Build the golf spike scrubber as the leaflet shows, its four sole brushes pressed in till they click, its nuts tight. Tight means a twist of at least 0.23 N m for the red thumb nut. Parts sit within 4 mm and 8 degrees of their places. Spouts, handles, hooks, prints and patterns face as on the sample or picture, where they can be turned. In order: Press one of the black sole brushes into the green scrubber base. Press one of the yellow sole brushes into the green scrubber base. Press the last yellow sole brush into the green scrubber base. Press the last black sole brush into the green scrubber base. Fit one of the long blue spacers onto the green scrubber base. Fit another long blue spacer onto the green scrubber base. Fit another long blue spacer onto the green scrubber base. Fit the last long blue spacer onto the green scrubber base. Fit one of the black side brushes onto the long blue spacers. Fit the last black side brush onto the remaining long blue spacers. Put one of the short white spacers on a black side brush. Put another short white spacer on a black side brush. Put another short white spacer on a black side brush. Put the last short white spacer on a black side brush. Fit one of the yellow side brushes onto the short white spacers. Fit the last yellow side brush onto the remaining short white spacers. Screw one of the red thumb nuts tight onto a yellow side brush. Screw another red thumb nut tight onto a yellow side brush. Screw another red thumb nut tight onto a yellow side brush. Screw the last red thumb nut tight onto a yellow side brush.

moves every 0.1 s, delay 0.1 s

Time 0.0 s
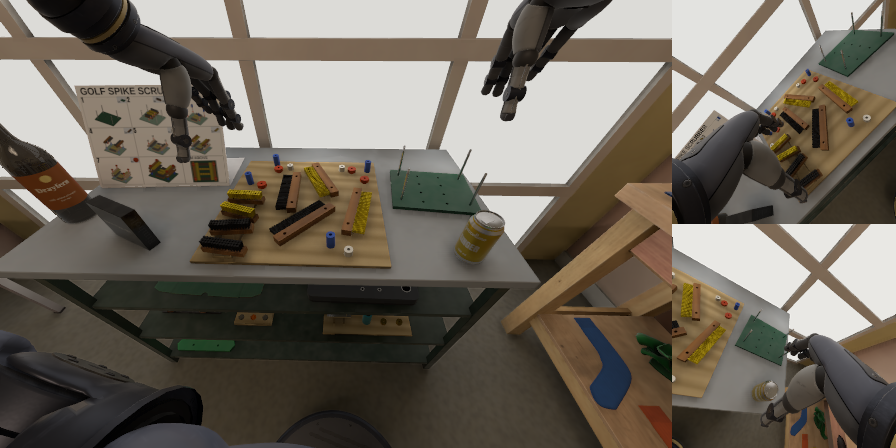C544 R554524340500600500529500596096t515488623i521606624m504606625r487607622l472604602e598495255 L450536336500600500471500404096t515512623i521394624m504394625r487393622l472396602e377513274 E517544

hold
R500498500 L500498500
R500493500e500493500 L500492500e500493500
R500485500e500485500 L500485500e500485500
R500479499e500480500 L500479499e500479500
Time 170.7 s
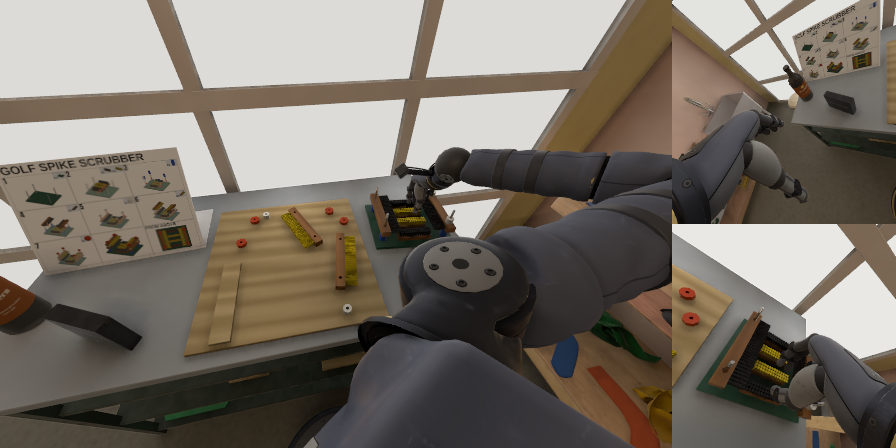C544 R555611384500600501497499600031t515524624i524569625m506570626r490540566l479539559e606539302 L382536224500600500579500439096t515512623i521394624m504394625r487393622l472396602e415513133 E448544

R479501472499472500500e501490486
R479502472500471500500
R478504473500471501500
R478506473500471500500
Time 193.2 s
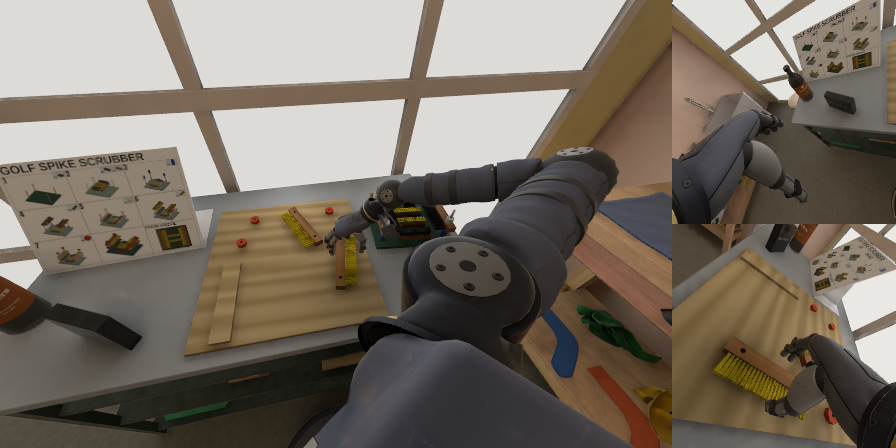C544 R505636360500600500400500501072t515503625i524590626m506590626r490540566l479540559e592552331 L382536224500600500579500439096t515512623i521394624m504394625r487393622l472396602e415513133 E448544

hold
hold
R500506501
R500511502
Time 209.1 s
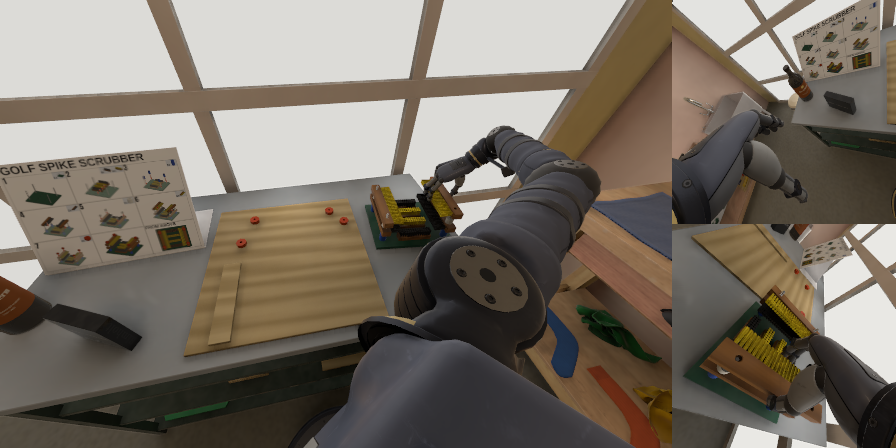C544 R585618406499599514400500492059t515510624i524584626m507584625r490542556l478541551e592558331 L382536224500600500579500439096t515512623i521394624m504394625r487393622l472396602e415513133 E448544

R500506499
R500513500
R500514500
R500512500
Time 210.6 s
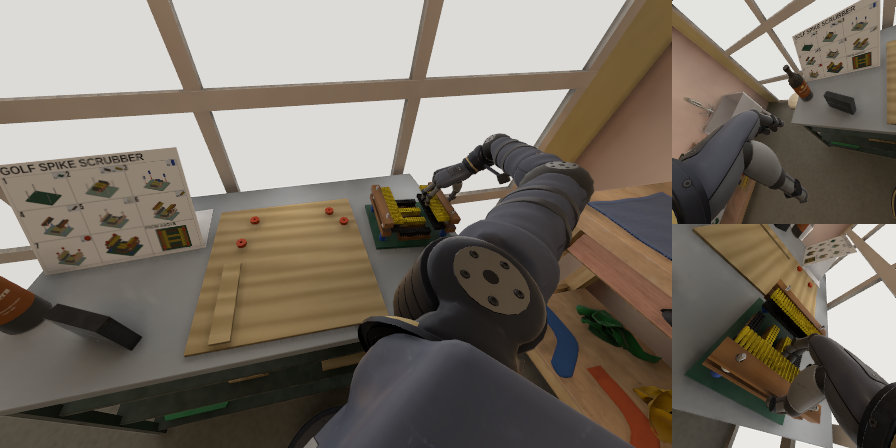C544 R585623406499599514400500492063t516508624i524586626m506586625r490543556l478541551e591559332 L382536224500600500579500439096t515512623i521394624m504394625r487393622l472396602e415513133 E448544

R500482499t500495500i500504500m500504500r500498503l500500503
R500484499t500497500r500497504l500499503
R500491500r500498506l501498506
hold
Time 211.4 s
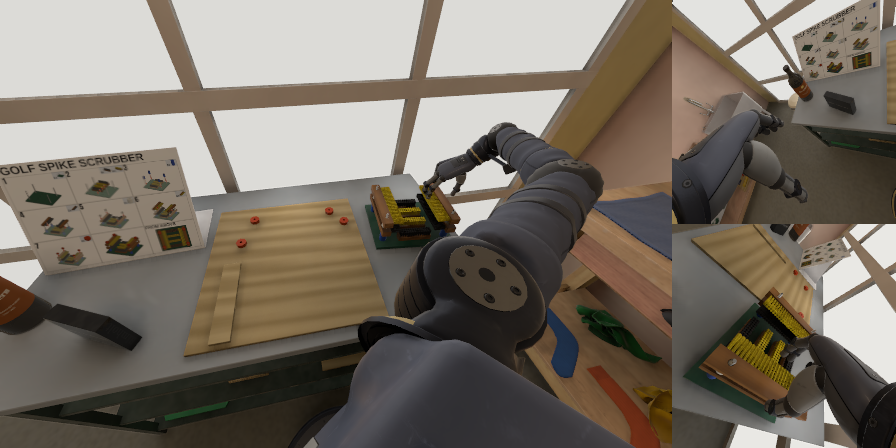C544 R585616406499599514400500492072t515503624i524590626m506590625r490540564l478539558e592557331 L382536224500600500579500439096t515512623i521394624m504394625r487393622l472396602e415513133 E448544

R484485497t500512500i500489500m500488500
R469488494499500500500t500511500i500489500m500493500
R454495491498500500500t500503500i500495500m500495500
R447500490t499502500i500497500
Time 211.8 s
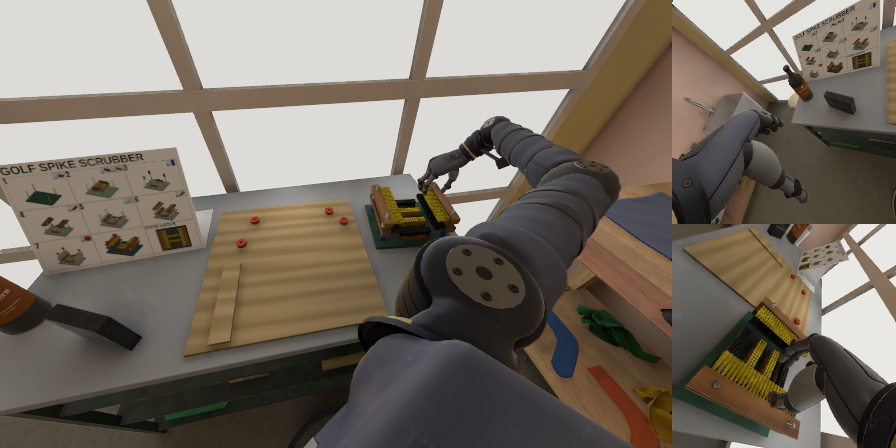C544 R575612405499599513400500492046t516517624i524577626m506578626r490540566l478539559e594556328 L382536224500600500579500439096t515512623i521394624m504394625r487393622l472396602e415513133 E448544

R446501490499500500500i500498500
R447501491499500500500t500507499i500495499m500496499r500500499l501500499
R447501491t500502500i500498500m500499500r500500501l501500500
R446502490498500501500i500501500m500501500r500500501
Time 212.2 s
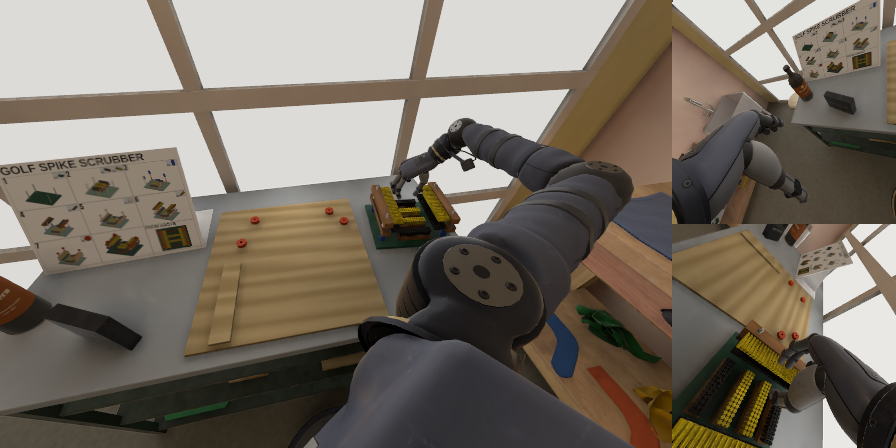C544 R552612400500599511400501492038t515520624i524573625m506573625r490540565l479539559e596555325 L382536224500600500579500439096t515512623i521394624m504394625r487393622l472396602e415513133 E448544

R446502490
R447502491
R447503491499499500500
R448505490498499500500
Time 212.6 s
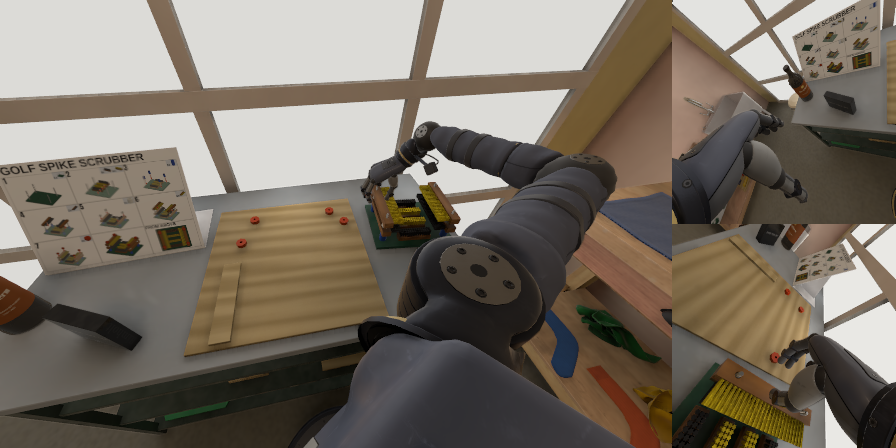C544 R528613396500600510400500492040t515519624i524574625m506575625r490540566l479539559e593554329 L382536224500600500579500439096t515512623i521394624m504394625r487393622l472396602e415513133 E448544

R447507490
R448509490499500501500
R448510491
R448510491499500500500
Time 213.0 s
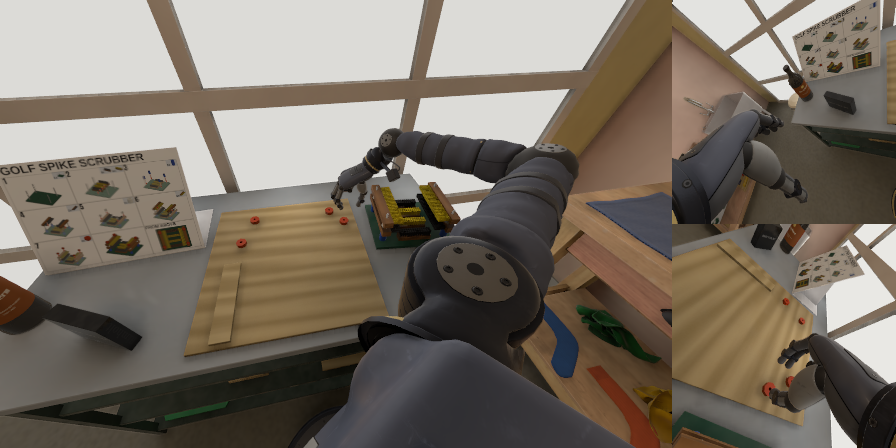C544 R505616392499600507400500491041t515519624i524575625m506575625r490540566l479539559e585554338 L382536224500600500579500439096t515512623i521394624m504394625r487393622l472396602e415513133 E448544

R448510490
R448510491499500500500
R448510491
R448510491499500500500
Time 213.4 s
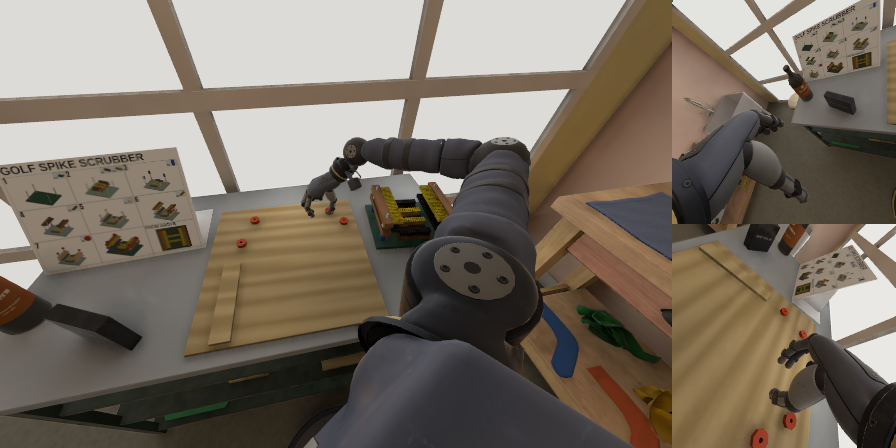C544 R482621387500600505400501491041t515519624i524575625m506575625r490540566l479539559e573555348 L382536224500600500579500439096t515512623i521394624m504394625r487393622l472396602e415513133 E448544

R448511490499500500500e462503520
R448511490499500500500e458502518
R447509491499500501500e458502515
R448511491
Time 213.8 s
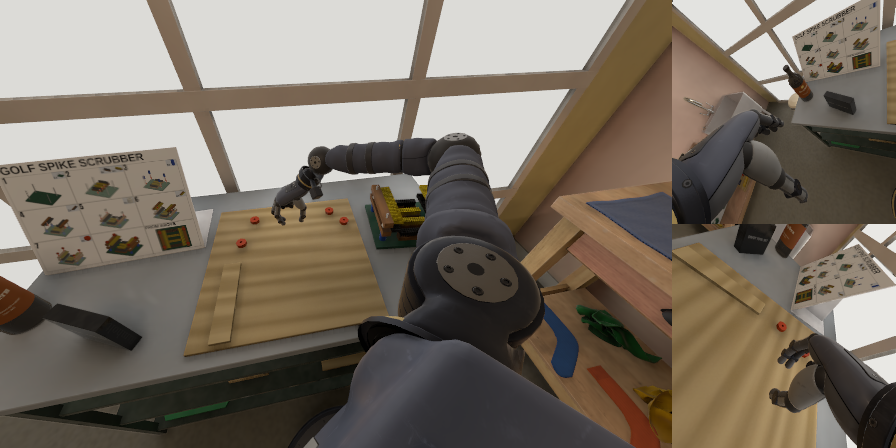C544 R459626383500600503400501491041t515519624i524575625m506575625r490540566l479539559e556557356 L382536224500600500579500439096t515512623i521394624m504394625r487393622l472396602e415513133 E448544

R448510491499500500500
R448510490
R448510490499499500500
R449510491
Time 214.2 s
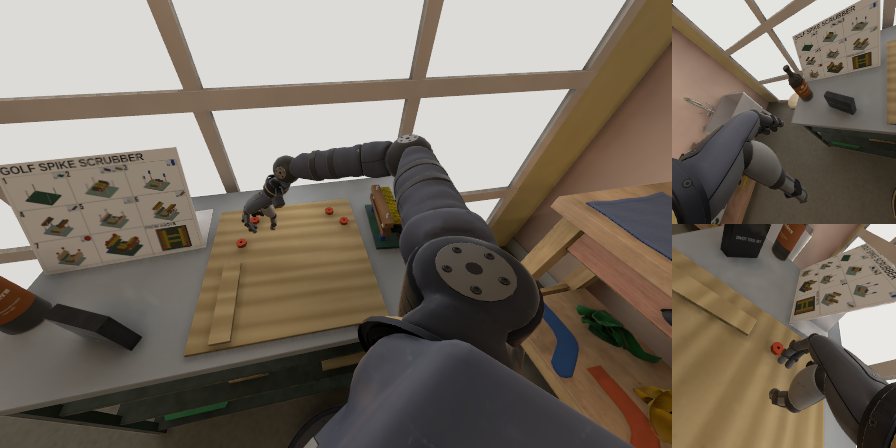C544 R436630379501600501400501491041t515519624i524575625m506575625r490540566l479539559e535560361 L382536224500600500579500439096t515512623i521394624m504394625r487393622l472396602e415513133 E448544

R452511491499500501500e454507497
R466515494
R482516497
R495511499
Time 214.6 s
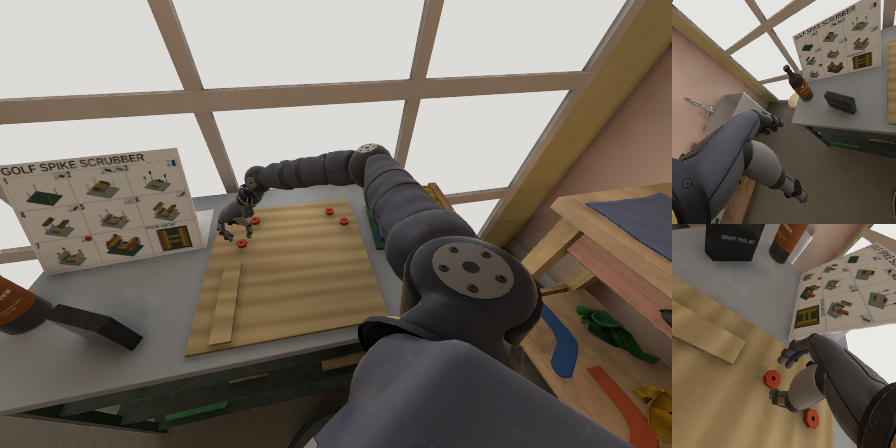C544 R419637376500600500400500490041t515519624i524575625m506575625r490540566l479539559e516564360 L382537224500600500579500439096t515512623i521394624m504394625r487393622l472396602e415513133 E448544

hold
hold
R500500500500500500500
R500500500
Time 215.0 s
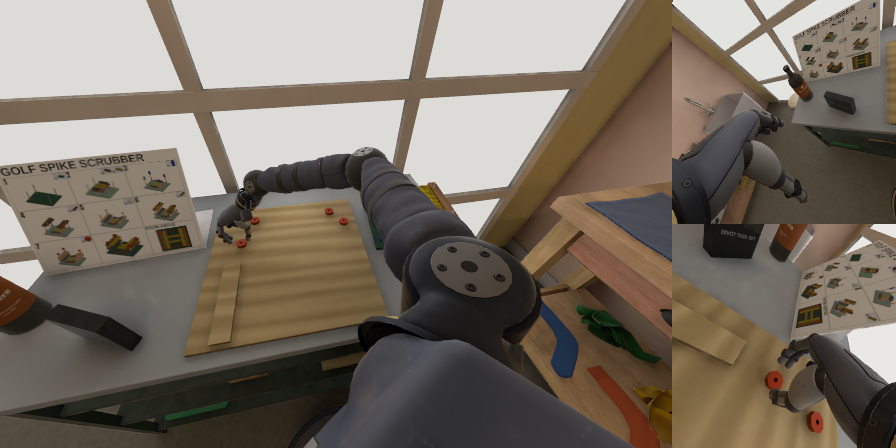C544 R418638375500600500400500490041t515519624i524575625m506575625r490540566l479539559e514566359 L382537224500600500579500439096t515512623i521394624m504394625r487393622l472396602e415513133 E448544

R500501500
R501507501
R501514502
R500517502
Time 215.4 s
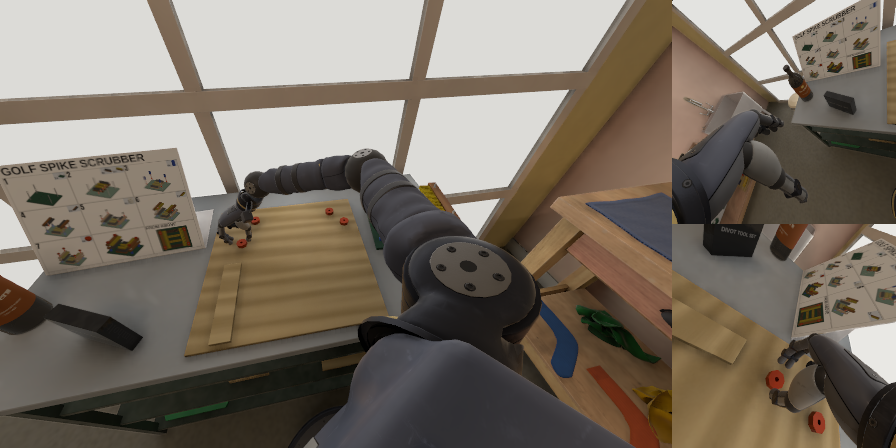C544 R418641376500600500400500490041t515519624i524575625m506575625r490540566l479539559e514567359 L382537224500600500579500439096t515512623i521394624m504394625r487393622l472396602e415513133 E448544

R499515501
R500509499
hold
R501500500
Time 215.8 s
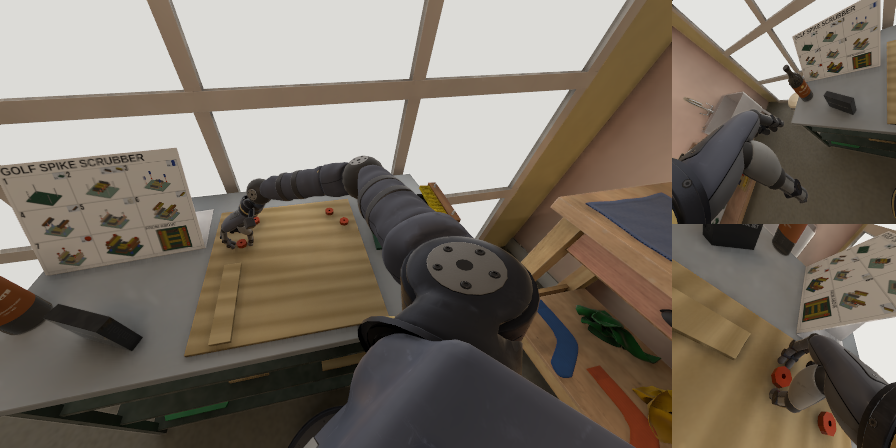C544 R418646376500600500400500490041t515519624i524575625m506575625r490540566l479539559e513570358 L382537224500600500579500439096t515512623i521394624m504394625r487393622l472396602e415513133 E448544

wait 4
R500500500
hold
hold
Rt500505500i500496500m500496500
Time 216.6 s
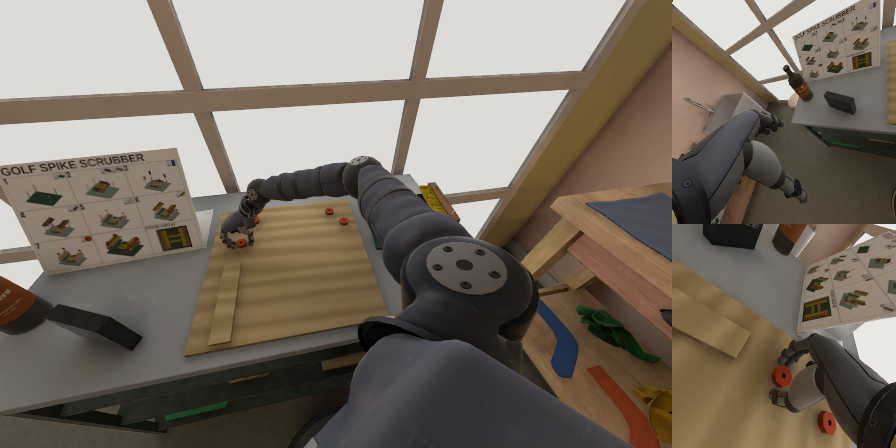C544 R418646376500600500400500490041t515519624i524575625m506575625r490540566l479539559e512570358 L382537224500600500579500439096t515512623i521394624m504394625r487393622l472396602e415513133 E448544

Ri500495500m500495500
Rt500505500i500495500m500495500
Rt500505500i500495500m500495500
Rt500504500i500495500m500495500
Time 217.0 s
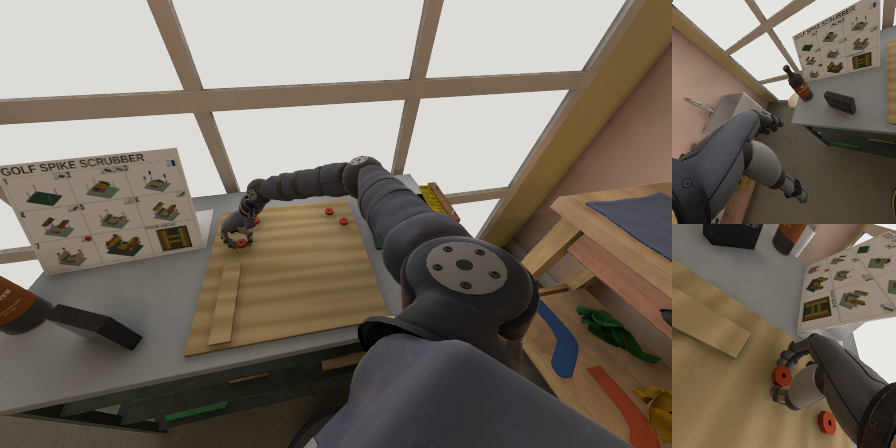C544 R418646376500600500400500490031t515524625i524569625m506570625r490540566l479539559e512570358 L382537224500600500579500439096t515512623i521394624m504394625r487393622l472396602e415513133 E448544

Rt500505500i500495500m500495500
Rt500502500i500499500m500499500
R500501501t501508498i499497499m500497499r500500499l500500499
Rt501514496i499494498m500494497r500500497l500500497
